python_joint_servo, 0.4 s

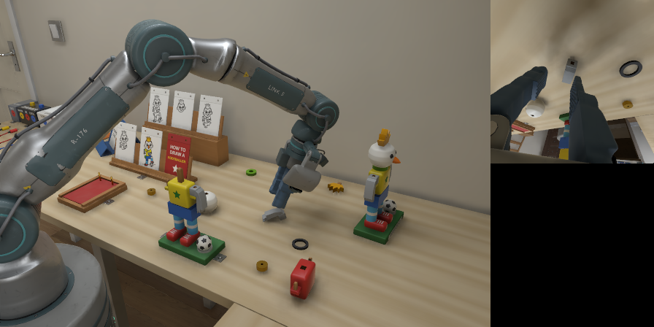R joints -4 45 76 7 78 -164, 605 66 817, -33 10 -94, -26 -97 -1, 42. Torso joints 28. Camera 258 -709 1329, 29 86 -43, 94 -33 -3
arm.servo_j([-0.064, 0.784, 1.333, 0.120, 1.355, -2.863])
arm.gripper.move(0.042)
torso.move(0.028)

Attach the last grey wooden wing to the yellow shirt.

arm.servo_j([-0.059, 0.802, 1.384, 0.121, 1.282, -2.876])
arm.gripper.move(0.033)
